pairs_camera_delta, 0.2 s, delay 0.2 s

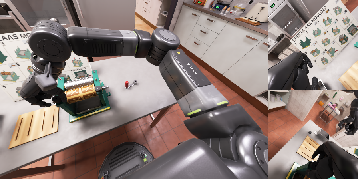R -289 46 326, -6 59 80, -92 28 -28, 21, tips 14 21 125, 15 70 125, 7 44 74, -10 40 66, -22 39 59. L -576 3 268, -6 60 80, 22 79 -57, 17, tips 17 -24 106, 17 -69 107, 6 -44 74, -10 -40 66, -21 -40 59. Base. Camera 1267, 6 -60 -80

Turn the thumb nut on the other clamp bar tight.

R: position x=-15 y=-23 z=+17 rotation rx=-0.1 ry=+0.1 rz=+0.1 grip=-2 thumb thumb_x=+0 thumb_y=+2 thumb_z=+0 index index_x=+0 index_y=+1 index_z=+0 middle middle_x=+0 middle_y=+0 middle_z=-1 ring ring_x=+0 ring_y=+0 ring_z=-1 little little_x=+0 little_y=+0 little_z=+0 | L: position x=+0 y=+0 z=+1 grip=+1 thumb thumb_x=+0 thumb_y=+0 thumb_z=+0 index index_x=+0 index_y=+0 index_z=+0 middle middle_x=+0 middle_y=+0 middle_z=+0 ring ring_x=+0 ring_y=+0 ring_z=+0 little little_x=-1 little_y=+0 little_z=-1 | base forward=+0 left=+0 turn_left=+0.1
